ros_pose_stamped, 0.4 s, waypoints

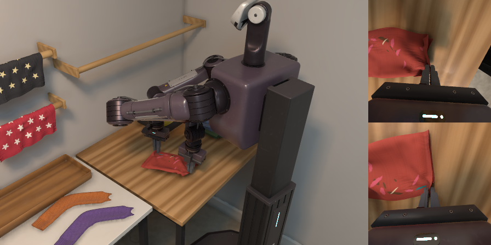R 443 132 815, -5 4 -100, 91 41 -3, 5. L 220 117 836, 9 -2 -100, -94 -34 -8, 2. Base. Camera -626 895 1822, 63 -55 -54, -64 -77 3
right_pose: {position: {x: 0.4433, y: 0.1320, z: 0.8146}, orientation: {x: -0.544, y: -0.838, z: -0.002, w: 0.034}}
right_gripper: {position: 0.0046}
left_pose: {position: {x: 0.2200, y: 0.1165, z: 0.8360}, orientation: {x: -0.816, y: 0.576, z: -0.044, w: 0.019}}
left_gripper: {position: 0.0020}
base: {forward: 0.0000, left: 0.0000, turn_left: 0.000}

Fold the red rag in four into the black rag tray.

right_pose: {position: {x: 0.4429, y: 0.1316, z: 0.8125}, orientation: {x: -0.543, y: -0.839, z: 0.003, w: 0.033}}
right_gripper: {position: 0.0000}
left_pose: {position: {x: 0.2144, y: 0.1104, z: 0.8315}, orientation: {x: -0.850, y: 0.522, z: -0.054, w: 0.041}}
left_gripper: {position: 0.0054}
base: {forward: 0.0000, left: -0.0001, turn_left: 0.000}
